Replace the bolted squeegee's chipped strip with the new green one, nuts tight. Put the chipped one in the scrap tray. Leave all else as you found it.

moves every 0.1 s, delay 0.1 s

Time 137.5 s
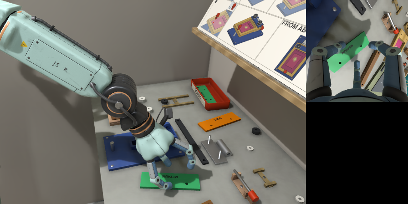C532 R515620360550587498539475411065t500460647i535521646m465520647e408521358

hold
R501504500
R502508500
R502510500
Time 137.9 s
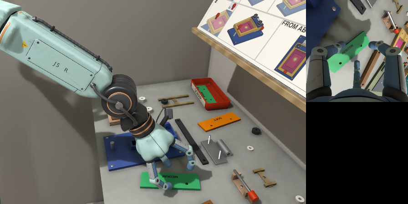C532 R515621360550587497539475411065t500460647i535521646m465520647e408521358

R501509500
R500507499
R499506499
R500505500
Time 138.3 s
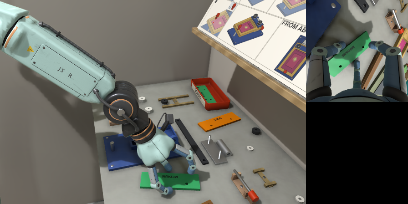C532 R515625360550587497539475411065t500460647i535521646m465520647e411522359

R500505500
hold
Rt500498500
hold
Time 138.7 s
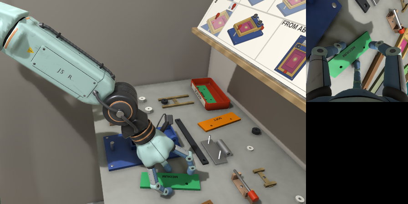C532 R515625360550587498539476411064t500461646i535521646m465521646e411522359

Rt500497501
Rt500504501i496497500m504496500
Rt500510501i490494500m510494500
Rm510494500
Rt500502499i497498499m503498499
Rt500502498i497498498m505496497
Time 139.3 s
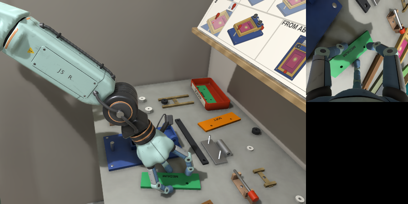C532 R515626360550587498539476411050t500467647i527516646m471518647e411522359

hold
Rt500507499i494497499m508493498
R500500499t500506500i496498500m506494499
R500497499
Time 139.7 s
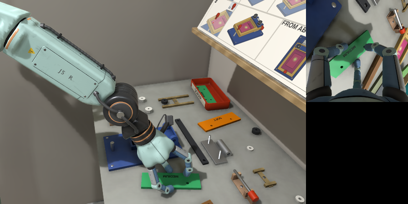C532 R515626360550587498539476411047t500467646i524514645m472518645e411522359

R500494499t500506499m504494499
R500491500t500506499i498499500m505495499
R500488500t500504499m505496499
R500487500
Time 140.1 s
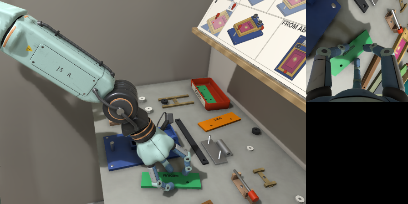C532 R515623360550587497539475411041t500470646i522513645m474515646e410521358

R500491500
hold
hold
hold
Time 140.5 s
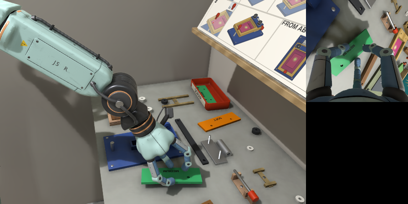C532 R515620360550587497539475411039t500470646i520512645m476516646e408521358

R498492500499499499500
R496484500499497498500
R493475502499494497500
R490472508499491497500
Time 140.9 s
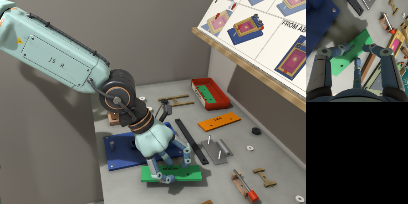C532 R514616360551586498540474412039t500470646i520512645m476516646e405520358

R487477521499486499500
R485483534499482500500
R485488541499480501500
R484491542499479502500
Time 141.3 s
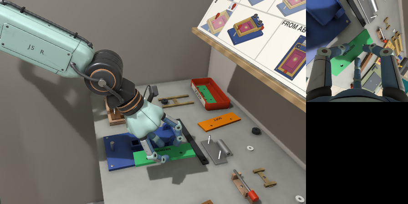C532 R508605372552585508559471425039t500470646i520512645m476516646e394519356

R483494542500479503500
R482495544501478503500
R482496543501478503500
R481498542501478503500
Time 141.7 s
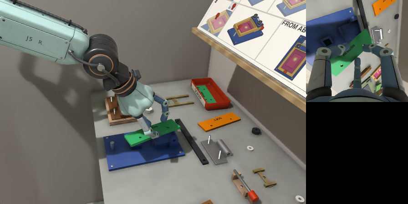C532 R501603391544587524581473448039t500470646i520512645m476516646e394519353

R480499542501476503500
R480501542500474503500
R480503542500472502500
R479505542500470502500
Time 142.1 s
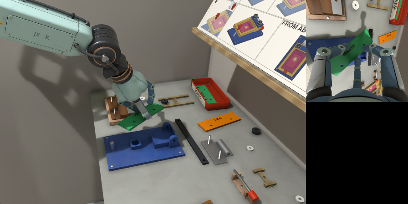C532 R493602407532588536594476476039t500470646i520512645m476516646e397519353

R479508541499468502500
R481510539499467501500
R483511536501469501500
R484512531501472501500
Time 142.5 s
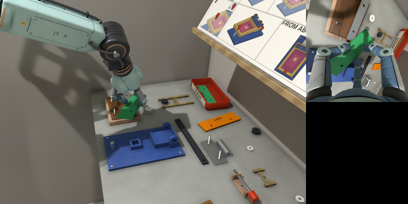C532 R483606428509589545594478526039t500470646i520512645m476516646e408521357

R487512526501476501500
R490511522502480501500
R491509517502484501500
R493507513502488501500
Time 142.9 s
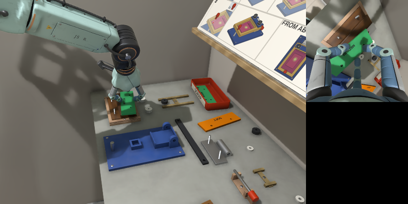C532 R478611439492588547580478556039t500470646i520512645m476516646e416524363

R497504507
R499501502501498500500
hold
hold
